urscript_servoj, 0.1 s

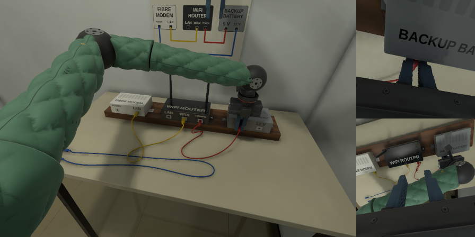R joints 125 5 -104 64 -54 96 -130, 831 145 443, 0 0 -100, 12 -99 0, 32. L joints 102 26 -104 102 99 -79 81, 741 -17 62, -1 0 -100, 12 -99 -1, 10. Torso joints 507. Camera 146 31 502, 76 27 -59, 34 -94 0
servoj([2.1858, 0.0837, -1.8237, 1.1121, -0.9510, 1.6739, -2.2765]) # right
rq_move(181) # right
servoj([1.7747, 0.4452, -1.8233, 1.7800, 1.7193, -1.3807, 1.4154]) # left
rq_move(231) # left
set_torso([0.507])

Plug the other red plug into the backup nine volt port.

servoj([2.1845, 0.0826, -1.8242, 1.1099, -0.9513, 1.6742, -2.2778]) # right
servoj([1.7736, 0.4436, -1.8230, 1.7652, 1.7103, -1.3787, 1.4055]) # left
rq_move(255) # left
